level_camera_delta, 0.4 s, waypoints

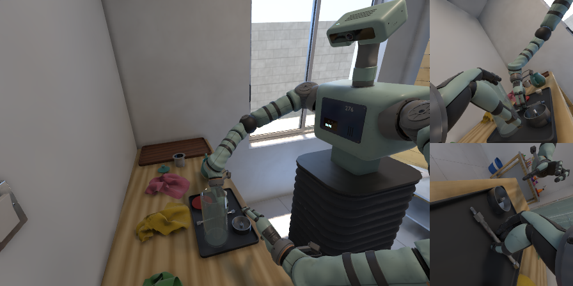R -15 575 603, -20 98 -8, 36 0 -93, 19, tips 12 24 105, 18 56 105, 4 55 105. L 93 473 453, -29 59 75, 48 77 -42, 81, tips 13 10 103, 18 -89 104, 3 -90 105. Base. Camera 592, -2 39 92, 100 6 0

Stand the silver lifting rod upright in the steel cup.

R500502501500500500489t500506500i500495500m500496500 L499500500i500500500m500500500 B500500500
